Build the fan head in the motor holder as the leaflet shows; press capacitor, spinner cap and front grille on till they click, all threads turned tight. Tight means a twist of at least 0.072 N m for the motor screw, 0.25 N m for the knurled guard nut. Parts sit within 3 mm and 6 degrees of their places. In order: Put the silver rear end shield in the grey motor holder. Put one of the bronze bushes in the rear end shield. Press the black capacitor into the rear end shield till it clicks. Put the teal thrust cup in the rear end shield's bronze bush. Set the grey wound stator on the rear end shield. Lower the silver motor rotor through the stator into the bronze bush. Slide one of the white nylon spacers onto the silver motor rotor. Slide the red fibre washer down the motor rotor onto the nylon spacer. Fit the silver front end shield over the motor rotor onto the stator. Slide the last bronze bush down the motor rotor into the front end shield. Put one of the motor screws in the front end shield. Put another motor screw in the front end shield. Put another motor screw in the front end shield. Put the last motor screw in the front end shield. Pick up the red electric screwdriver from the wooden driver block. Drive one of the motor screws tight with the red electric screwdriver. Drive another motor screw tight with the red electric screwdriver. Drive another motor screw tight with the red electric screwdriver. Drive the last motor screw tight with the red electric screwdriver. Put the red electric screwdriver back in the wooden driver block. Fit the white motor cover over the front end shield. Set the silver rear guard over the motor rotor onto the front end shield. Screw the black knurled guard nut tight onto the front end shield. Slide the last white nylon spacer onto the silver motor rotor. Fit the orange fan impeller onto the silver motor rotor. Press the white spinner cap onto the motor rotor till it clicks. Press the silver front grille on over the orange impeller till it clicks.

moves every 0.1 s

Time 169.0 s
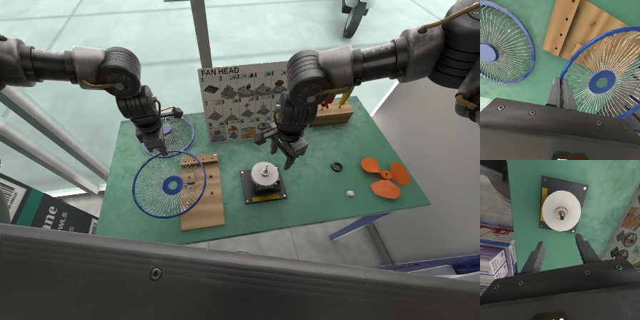C558 R537636333500600500441500581058e589538321 L442640343500600499531499405004e391546325

R534500508500460500500 L553476509e543482520
R534500508500460500500 L552477508e546476517
R534503508500460500500 L551477509499500500500e549476515
R534506509500460500500 L551477509e547480512
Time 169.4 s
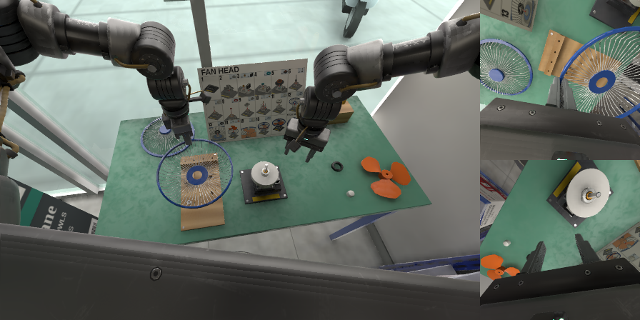C558 R551636336500600500407500536058e599534318 L464630347501600498530498405004e410536332

R534512508500460500500 L552483509499500499500e547490510
R534515508500460500500 L551489508e547496508
R534517509501460500500e523512492 L551494509499500499500e549500507
R533517509501460500500e523517492 L551498509e550503505
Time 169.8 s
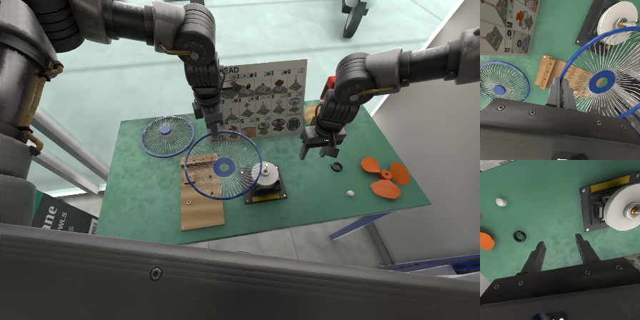C558 R565642340500600500402500479058e608537315 L485625351501600496530496405004e430534336

R534518508500460500500e524520491 L551500509e551503502
R535517508500460500500e521517491 L551500508499501500500
R534517508500460500500e519517491 L547499508
R533517508500460500500e520519490 L541499507
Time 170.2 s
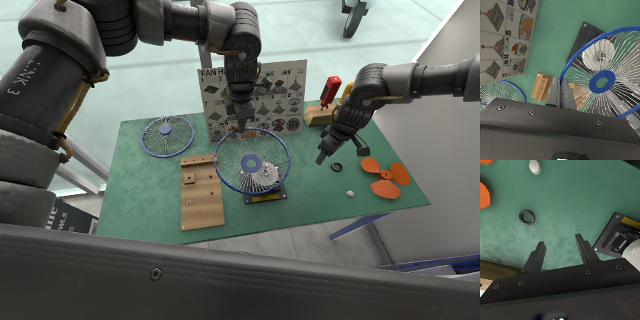C558 R579650344500600500430500429058e616544311 L506625355501600495530495405004e452535336

R533517508500460500500e517516491 L531500505500500499500
R533517508501460500500e515514491 L521501504
R531517508501461500500e512513493 L511504502
R529517507500465500500e509515494 L504509501e504502499
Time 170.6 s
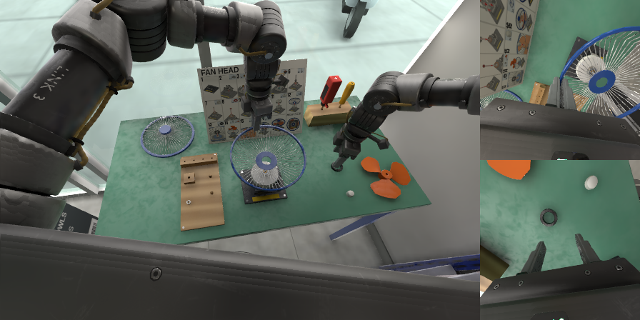C558 R593657347500600500480500402058e623551308 L516626357501600495530495405004e463536334

R524516506500471500500e506515495 L501520500e504513501
R518517504500478500500 L500529499
R512518503500485500500 L500528499
R506517502501492500500 L500519500
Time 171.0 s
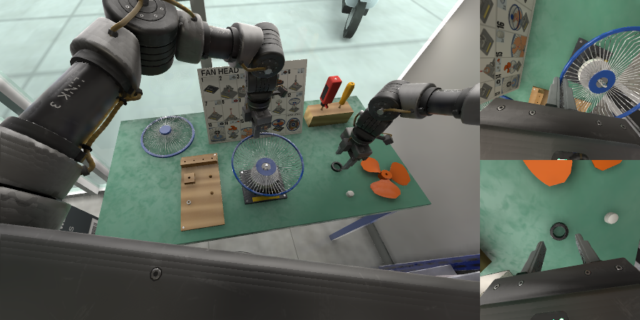C558 R601665349500600499513499401058e624556307 L516636357501600495530495405004e464543335

R502514500 L499510500
R500508500
R499504499500500500500
hold
